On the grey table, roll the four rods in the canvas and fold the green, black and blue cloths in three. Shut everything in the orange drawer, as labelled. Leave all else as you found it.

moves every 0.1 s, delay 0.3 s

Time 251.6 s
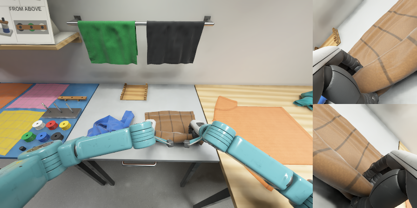C545 R542626321500600501502499600021t515528624i521564625m504565625e601595255 L494625321500600500498500400020t516471623i521437625m504436625e423587281 E500545

Rt500501500i500501500m500501500
Rm500501500
Rt500501501i500501500
Rt500502501
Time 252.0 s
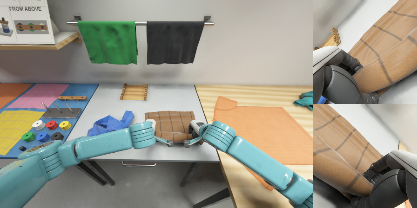C545 R542626321500600501502499600020t515528624i521563625m504564625e601595255 L494625321500600500498500400019t516471623i521437625m504437625e423587281 E500545

hold
Rm500499500
Rt500504499
Rm501498500
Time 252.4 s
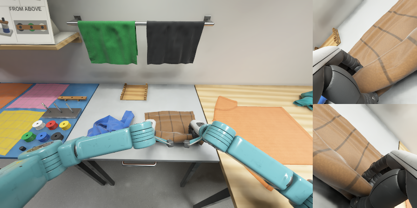C545 R542626321500600501502499600023t515527625i521565625m504566625e601595255 L494625321500600500498500400019t516471623i521437625m504437625e423587281 E500545

Rt500504499i500498500
Rt500504499
Rm500497500
Rt500505498m500497499
